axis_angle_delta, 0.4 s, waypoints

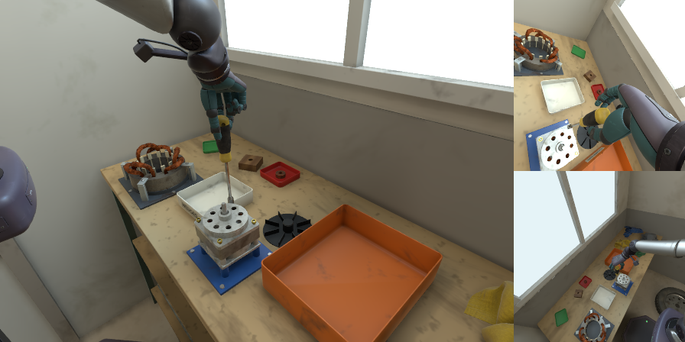R 507 -156 1128, 0 -1 -100, 73 68 -1, 44, tips 15 17 124, 24 76 125, 6 76 126, -10 40 66, -21 39 59. Base. Camera 221 -652 1360, 51 69 -51, 78 -62 -5

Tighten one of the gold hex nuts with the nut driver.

position: -0.1 -0.2 -0.4; rotation: 0.01 0.00 1.00 61.2; gripper: 4.5; thumb: 0.0 0.0 0.0; index: 0.0 0.1 0.0; middle: 0.0 0.1 0.0; ring: 0.0 0.0 0.0; little: 0.1 0.0 0.0
base: 0.0 0.0 0.0
